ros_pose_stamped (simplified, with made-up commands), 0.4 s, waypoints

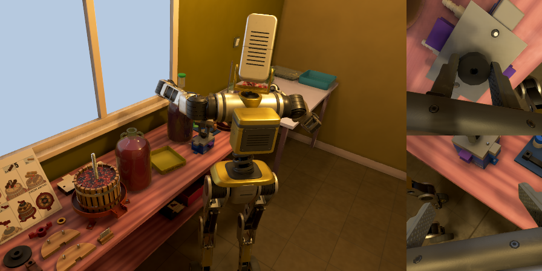R 414 -138 248, 1 68 -73, 100 -1 1, 110. L 435 104 100, 6 -3 -100, -41 -91 0, 39. Base. Camera -1042 416 999, 84 -18 -52, -16 -98 7
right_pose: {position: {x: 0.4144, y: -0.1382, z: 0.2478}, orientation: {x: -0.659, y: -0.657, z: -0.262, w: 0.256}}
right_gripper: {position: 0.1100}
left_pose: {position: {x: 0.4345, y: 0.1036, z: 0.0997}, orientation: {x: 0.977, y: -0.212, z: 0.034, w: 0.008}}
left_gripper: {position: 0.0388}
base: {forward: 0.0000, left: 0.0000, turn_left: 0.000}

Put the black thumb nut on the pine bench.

right_pose: {position: {x: 0.4143, y: -0.1380, z: 0.2478}, orientation: {x: -0.660, y: -0.657, z: -0.261, w: 0.256}}
left_pose: {position: {x: 0.4347, y: 0.1050, z: 0.0997}, orientation: {x: 0.976, y: 0.215, z: 0.035, w: -0.009}}
left_gripper: {position: 0.0288}
